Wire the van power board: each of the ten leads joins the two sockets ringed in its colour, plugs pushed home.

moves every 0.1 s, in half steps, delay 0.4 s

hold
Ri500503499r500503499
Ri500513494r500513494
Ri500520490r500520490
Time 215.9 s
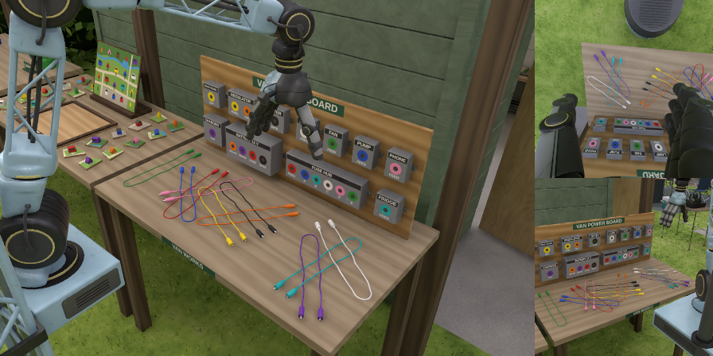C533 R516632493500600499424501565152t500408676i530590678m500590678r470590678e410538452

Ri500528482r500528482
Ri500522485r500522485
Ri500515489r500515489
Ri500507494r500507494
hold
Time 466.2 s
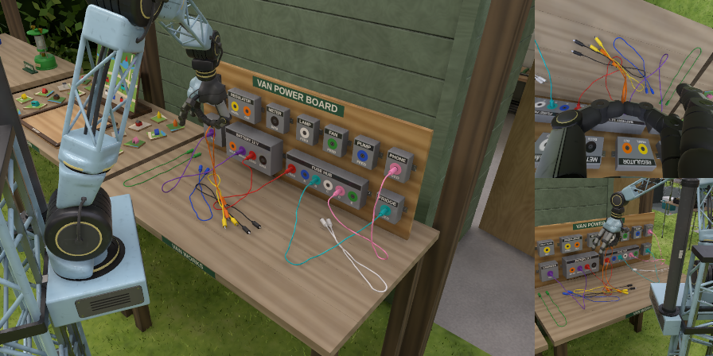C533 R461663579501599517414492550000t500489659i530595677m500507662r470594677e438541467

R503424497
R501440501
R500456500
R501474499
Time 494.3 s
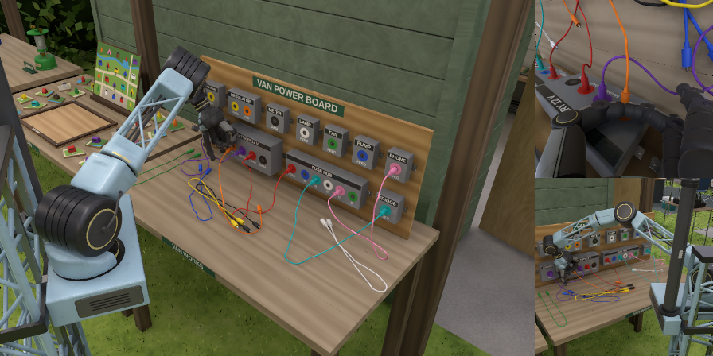C533 R468720642555581477438557553000t500491655i530595676m500507656r470594676e447614555

Rm500473481r500502499
Rt500518488i500499500m500472480
Rr500501500
R499502496t500519487i500498501m500471479
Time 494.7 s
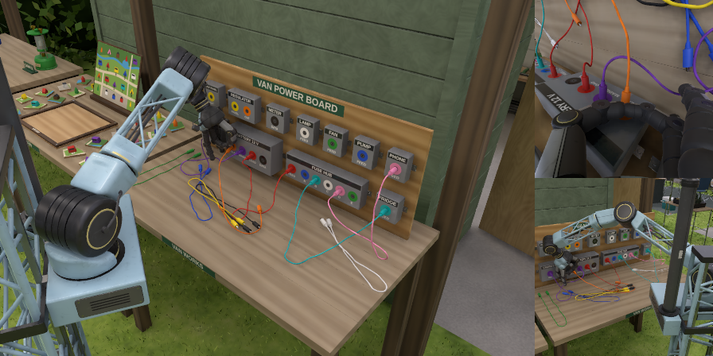C533 R468720642555580477437558552000t500491655i530598675m500508657r470595676e447614555

R497502494r500501500
Rm500471478r500499500
Ri500498501
R499500499
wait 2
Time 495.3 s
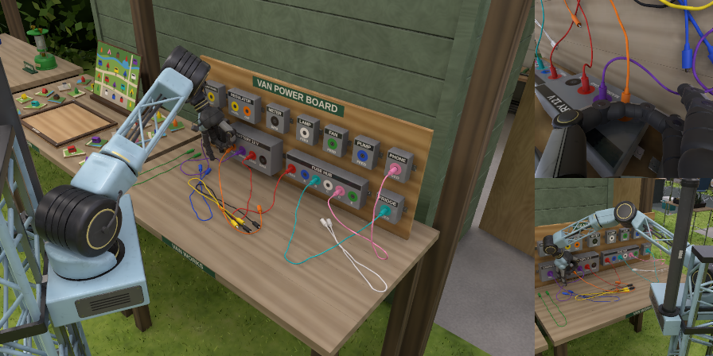C533 R468720642555580477438558553000t500492656i530596676m500508657r470596676e447613555

hold
R503500500t500518488i500501499m500472480r500502500
Rt500508494i500511494m500483490r500512494
Rt500495500i500523486m500501500r500520489
Rt500488502m500510503r500521487
Ri500516489m500511503r500517488
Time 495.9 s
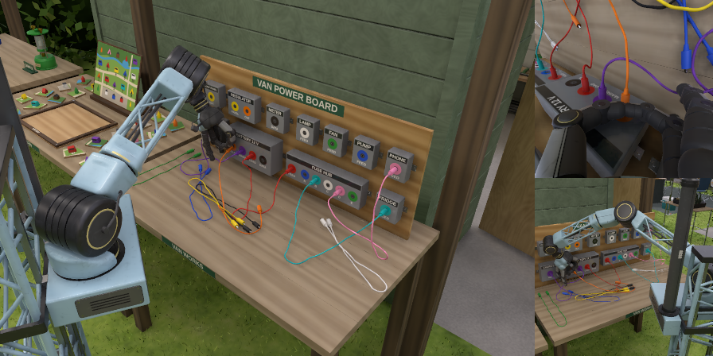C533 R468720641555580477438558553000t500492656i530595676m500508657r470595676e447613555

R497500497i500511492m500510503r500512490
R484500482i500510492m500507503
R469496463i500509492m500503501
R452480444i500507494m500501500
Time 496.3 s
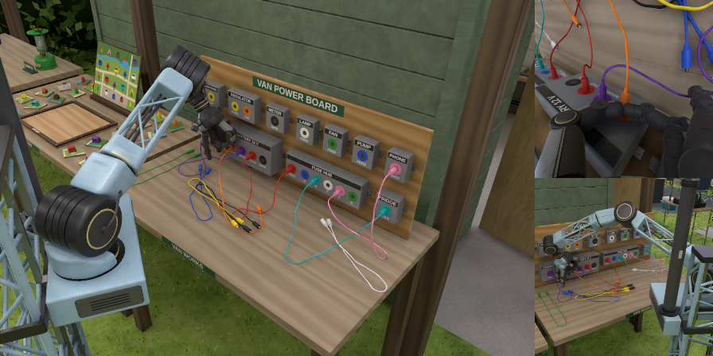C533 R468720642555580477438558553000t500487656i530613666m500509657r470613667e447613555

R441460429t500499500i500503497e499428463
R438438424t500495500i500498502m500503499e498418456
R443422422m500504500e494414449
R447418421
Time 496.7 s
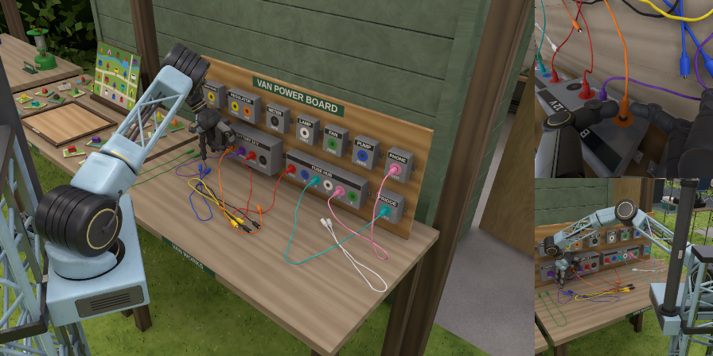C533 R465720638555580477438558553016t500480657i530625657m500519661r470624657e446610553

R460426417
R500458411500500503500
R541494406503494506500e536438424
R560516418506486513500e542442416
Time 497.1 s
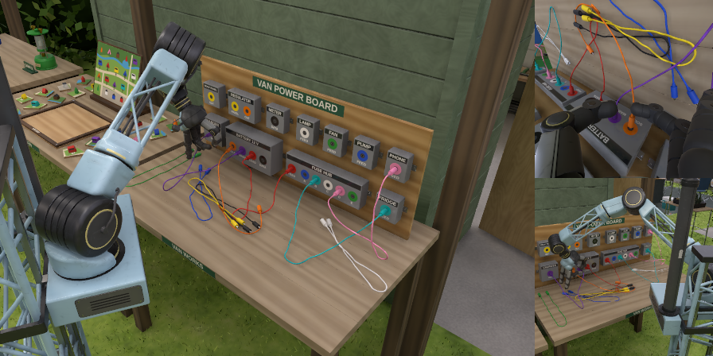C533 R452708623555580478438557553021t500477657i530624657m500521660r470624657e445592544

R557520435512478519500e537442410
R549520444516472521500
R552522444516470523500e527444405
R555524442514468528500e510442407
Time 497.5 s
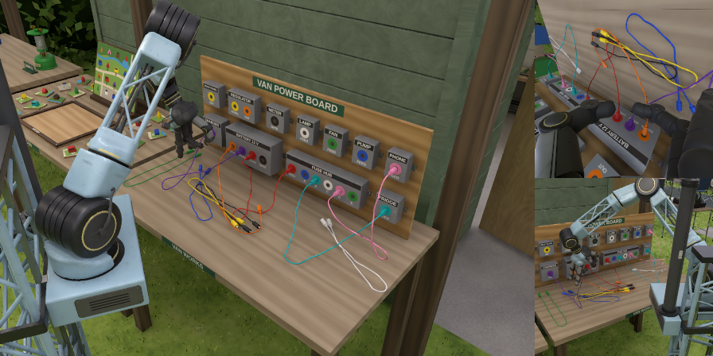C533 R451700605554582480435556552024t500475657i530624658m500523660r470625657e447576529

R555524445516466529500e500448411
R549520450514470528500e504462424
R543518455510474523500e516478440
R540516461508476520500e531492448
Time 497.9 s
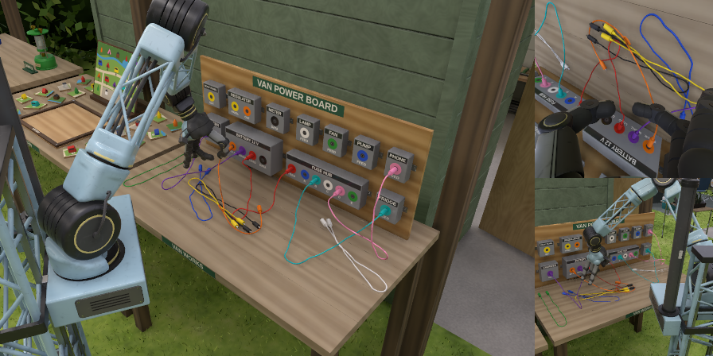C533 R462705592544590499419540543025t500475657i530624658m500523660r470625657e454564510

R539518462508478520500e546502447
R541520462506478522500e561512445
R543524464506478522500e576526444
R545530467503478521500e589540440
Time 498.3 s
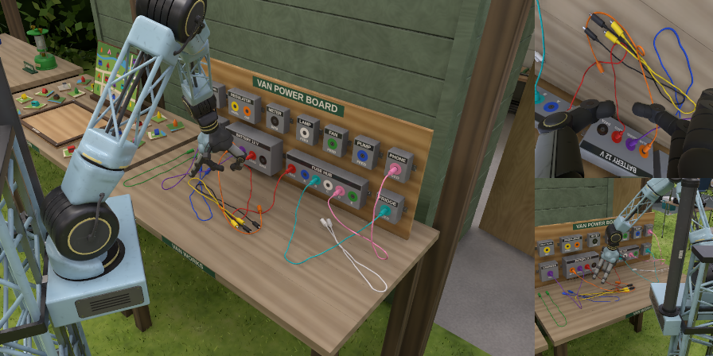C533 R472709582525596515406521526025t500475657i530624658m500523660r470625657e455556494

R547532465503478521500e595550438
R551544473503482519500e593558453
R560564483502488511500e584566480
R554574497e568566506
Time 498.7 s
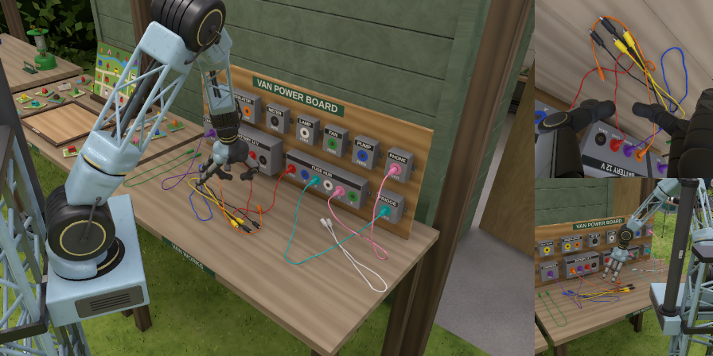C533 R480714574508597522401506510025t500475657i530624658m500523660r470625657e467558483

R542570510
R528552515
R516538515
R509522510
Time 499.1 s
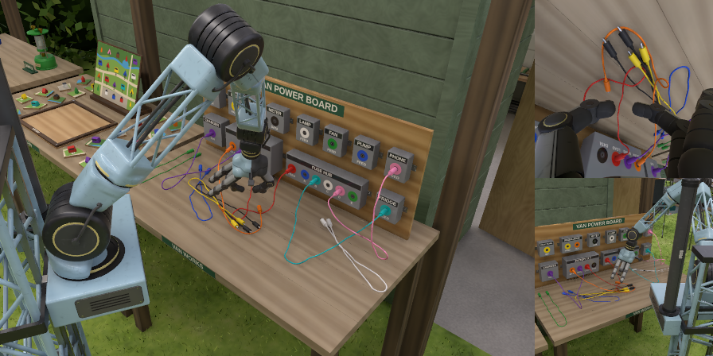C533 R491723568493597524400493497025t500475657i530624658m500523660r470625657e486570474

hold
hold
R501494499
R500476497
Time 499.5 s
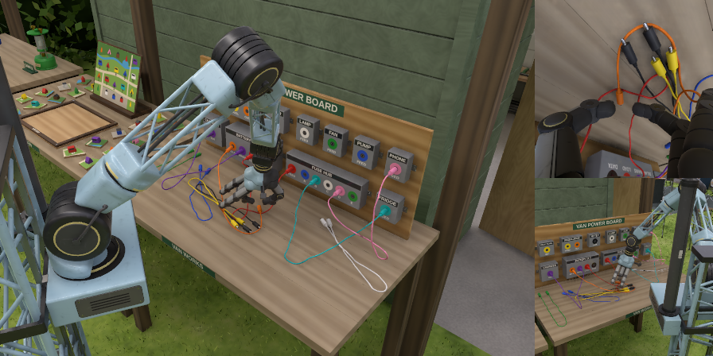C533 R498736570492597524400492497025t500475657i530624658m500523660r470625657e494581479

R495454494
R476434473
R454426455
R428430463501502499500
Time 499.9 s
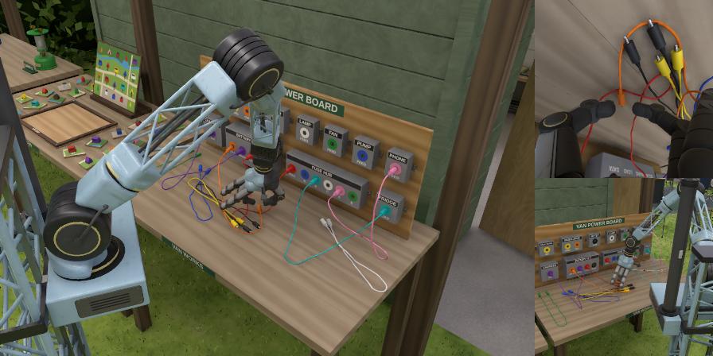C533 R498736571492597524400493497025t500475657i530624658m500523660r470625657e494581479

R414440486500504497500
R424462515498510491500e421446532
R443480536498514489500e429464556
R453492543496516487500e438476565
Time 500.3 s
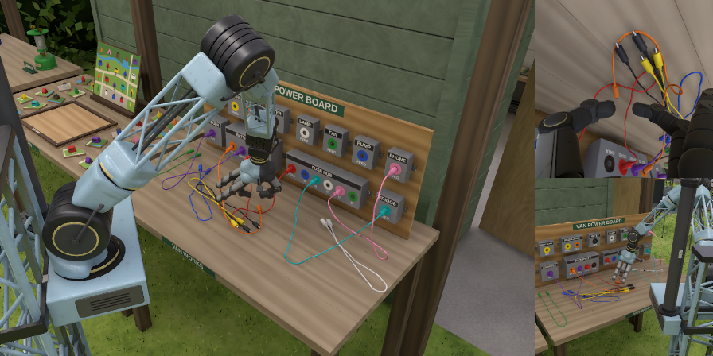C533 R494724566493597524400493497025t500475657i530624658m500523660r470625657e487571472

R457492545498516486500e439480564
R461492544498516486500e439484561
R465492542496516484500e445492558
R468496542496516484500e456498556
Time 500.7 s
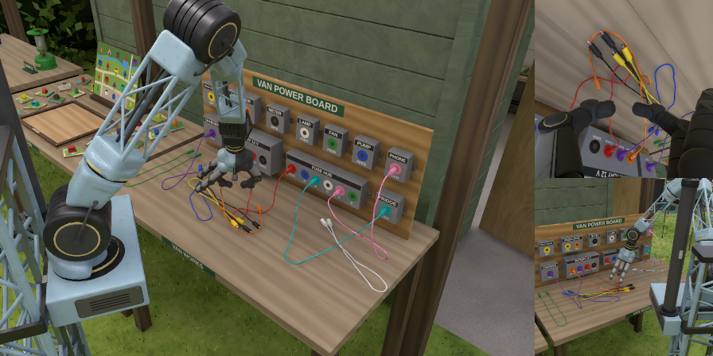C533 R478715568500597524400499504025t500475657i530624658m500523660r470625657e471559476

R468496542496518484500e466504552
R462494548495520483500t500501501m500498500e476514557
R450494561493524477500e488532573
R441494575490530474500t500501500m500499500e499552591
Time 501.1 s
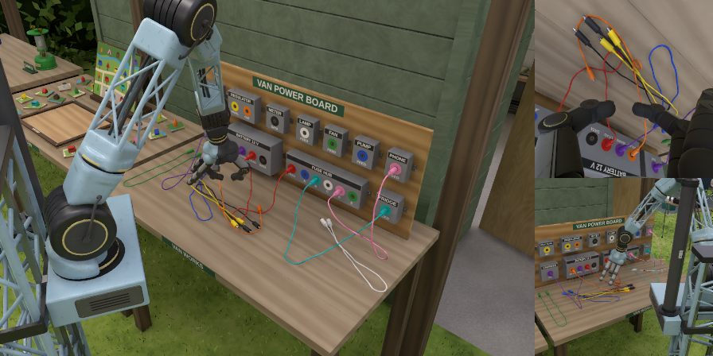C533 R470714577513597521402510516025t500475657i530624658m500523660r470625657e459556489

R441494578488530475500t500501500e491560600
R447494573487528477500e470556601
R450494567488526478500e454554598
R458498573488526478500e451564601
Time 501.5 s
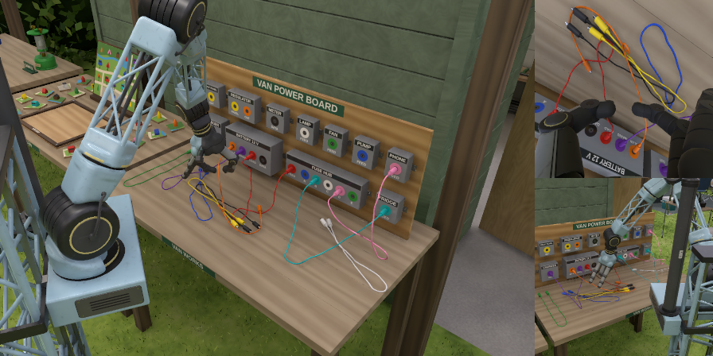C533 R462712588528595515407523529023t500475658i530624658m500522660r470625657e454559502

R469502585485528478500
R483506594485526481500
R508512598489520485500
R534516594493512490500
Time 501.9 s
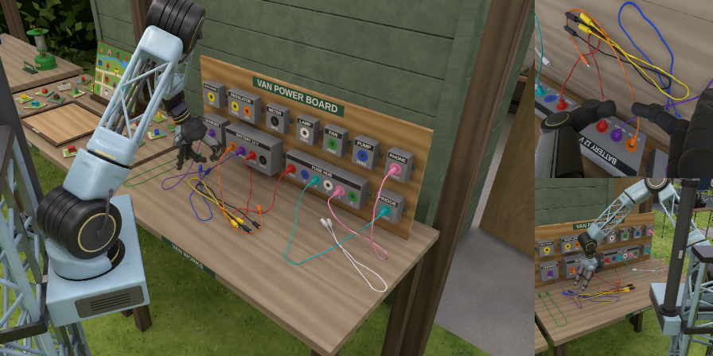C533 R452711603545589499421541545022t500476658i530624658m500522660r470625657e449571523

R549520577
R548518559
R539510540
R527506527
